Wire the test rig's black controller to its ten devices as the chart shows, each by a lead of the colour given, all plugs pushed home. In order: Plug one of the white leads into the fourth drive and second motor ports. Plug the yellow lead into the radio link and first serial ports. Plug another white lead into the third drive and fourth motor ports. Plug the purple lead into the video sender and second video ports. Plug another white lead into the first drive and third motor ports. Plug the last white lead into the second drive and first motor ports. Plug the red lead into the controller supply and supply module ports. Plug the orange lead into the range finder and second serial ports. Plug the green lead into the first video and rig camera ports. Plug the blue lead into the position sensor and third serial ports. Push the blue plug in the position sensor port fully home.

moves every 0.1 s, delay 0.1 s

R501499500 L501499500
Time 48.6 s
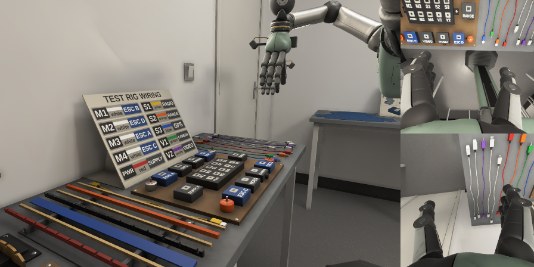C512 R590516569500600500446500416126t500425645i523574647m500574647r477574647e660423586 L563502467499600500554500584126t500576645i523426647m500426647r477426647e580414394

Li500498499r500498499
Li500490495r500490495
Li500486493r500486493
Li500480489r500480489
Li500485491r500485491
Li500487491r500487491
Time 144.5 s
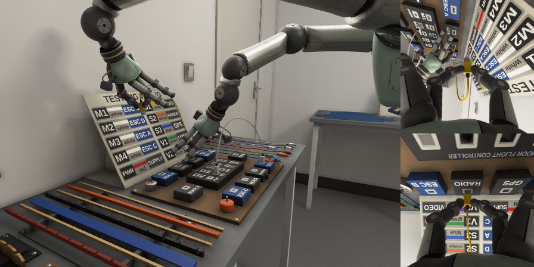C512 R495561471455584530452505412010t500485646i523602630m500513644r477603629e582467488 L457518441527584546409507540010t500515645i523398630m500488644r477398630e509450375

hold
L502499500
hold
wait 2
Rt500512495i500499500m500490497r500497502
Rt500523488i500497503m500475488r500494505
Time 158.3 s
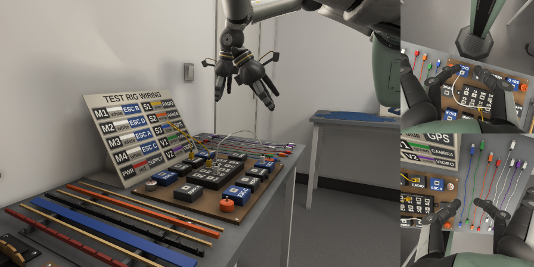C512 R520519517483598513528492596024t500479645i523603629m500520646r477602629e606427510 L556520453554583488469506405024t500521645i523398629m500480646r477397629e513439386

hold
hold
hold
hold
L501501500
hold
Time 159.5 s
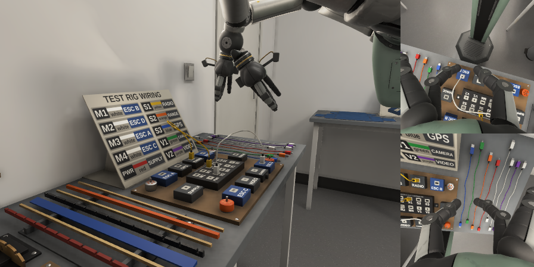C512 R520518517482598513528492596024t500479645i523603629m500520646r477602629e606427510 L557520453557581487470506405024t500521645i523398629m500480646r477397629e513440387

B511480489
B516469483
B520459478
B524451473
B526446471
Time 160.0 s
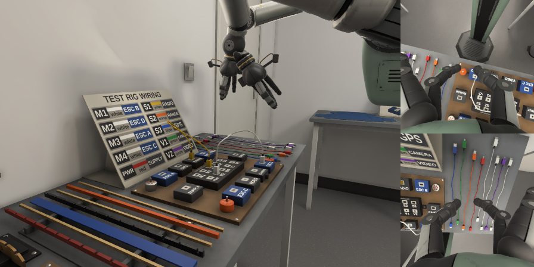C512 R529518537483598514533492594024t500479645i523603629m500520646r477602629e615427526 L562521471556581485466506406024t500521645i523398629m500480646r477397629e515440408

B528443469
B528442468
B528442468
B526446470
B523452473
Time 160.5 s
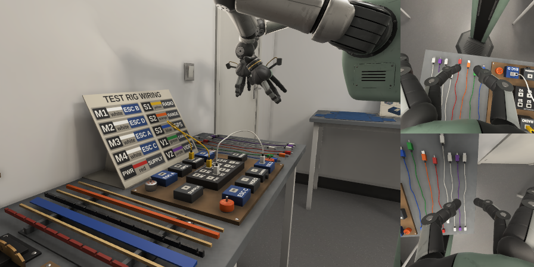C512 R553518583485598516544492590024t500479645i523603629m500520646r477602629e637427561 L579521513554581478455506411024t500521645i523398629m500480646r477397629e524440455

B520458477
B516467482
B511478488
B506489493
hold
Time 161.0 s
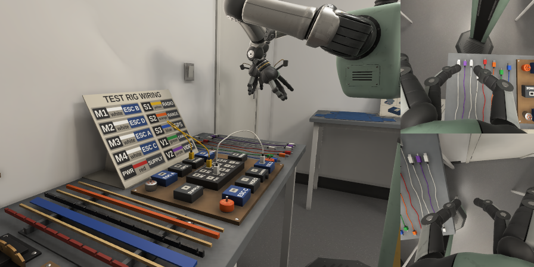C512 R573519612486598517551493586024t500479645i523603629m500520646r477602629e655426583 L594520541552581474448505415024t500521645i523398629m500480646r477397629e534440487

hold
hold
hold
hold
hold
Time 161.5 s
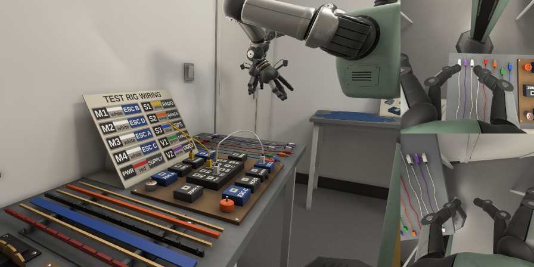C512 R573518612486598517551492586024t500479645i523603629m500520646r477602629e655427584 L593520541552581474448506415024t500521645i523398629m500480646r477397629e534440488

hold
hold
R498510501503499504500 L501511502499500497500
R496523503505499509500 L502524508497500494500
R494535505507499514500 L503536513495501492500
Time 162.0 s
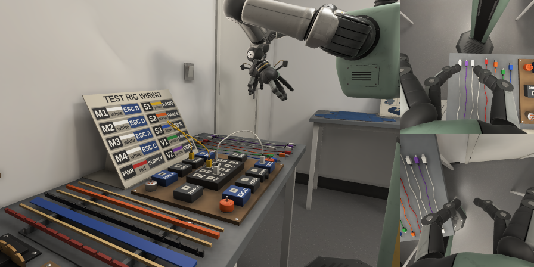C512 R572522613482596520551491586024t500479645i523603629m500520646r477602629e657429587 L594524542554579473448506415024t500521645i523398629m500480646r477397629e534444491

R491539507509498517500 L503542515494501490500
R490543506509497518500e512534524 L503546514494501489500
R490543505509497518500e514548528 L503546514494500489500
R491543505510498518500e514553526 L503546513494500489500
R491542506510498518500e510550519 L503545512495501490500
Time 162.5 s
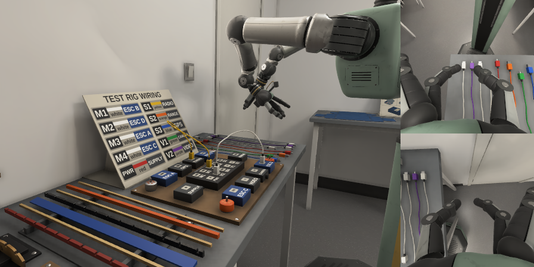C512 R566544617454583533549493587024t500479645i523603629m500520646r477602629e664448600 L595547550568563463448506415024t500521645i523398629m500480646r477397629e542463509

R492536504508498516500e509547514 L502541510497501493500
R494528504506499513500e509541510 L502535506498500495500
R497514502504500508500e505525505 L501526502
R499504500e501510501 L501518500499500499500
Re500504500 L500509498
